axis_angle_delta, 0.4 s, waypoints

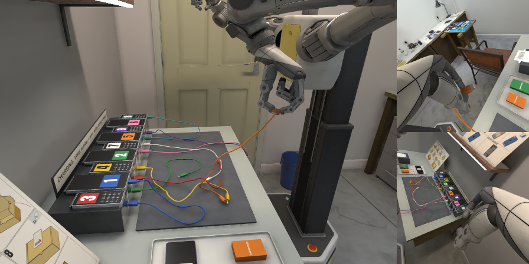R 478 -168 519, -13 12 -98, 72 69 -1, 12, tips 16 31 122, 18 71 124, 7 47 80, -11 44 71. L 331 582 293, 8 14 -99, 88 -48 0, 3, tips 17 -37 122, 19 -63 123, 7 -49 67, -11 -47 60. Base. Camera 516 1117 487, -1 -91 -41, -100 1 0

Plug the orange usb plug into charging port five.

right position: 0.0 0.0 0.0; gripper: 1.2; thumb: 0.0 -0.1 0.0; index: 0.0 0.0 0.0; middle: 0.0 0.0 0.0; ring: 0.0 0.0 0.0
left position: 1.7 -1.5 6.0; rotation: 0.24 -0.19 -0.95 18.0; gripper: 0.0; thumb: 0.3 -2.5 -1.1; index: 0.5 2.2 -1.3; middle: 0.0 0.1 0.1; ring: 0.0 0.0 0.0
base: 0.0 0.0 0.0
